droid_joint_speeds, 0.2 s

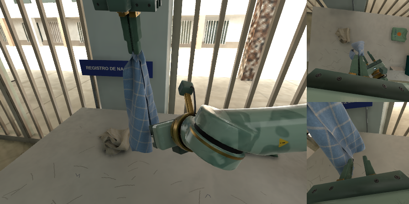R joints 125 24 -98 122 -154 74 62, 551 38 210, 72 45 -53, 53 -85 1, 31. L joints 154 18 -97 70 159 -126 90, 550 100 420, 34 0 -94, -13 -99 -5, 2. Torso joints 187. Base. Head 8 26. Camera 228 13 450, 89 13 -44, 14 -99 0

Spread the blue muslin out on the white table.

[0.00, -0.09, 0.01, -0.03, -0.03, 0.05, 0.03, 0.72, 0.00, 0.00, 0.00, 0.00, 0.00, 0.00, 0.00, 1.00, 0.000, 0.000, 0.000, 0.00, 0.00, 0.00]
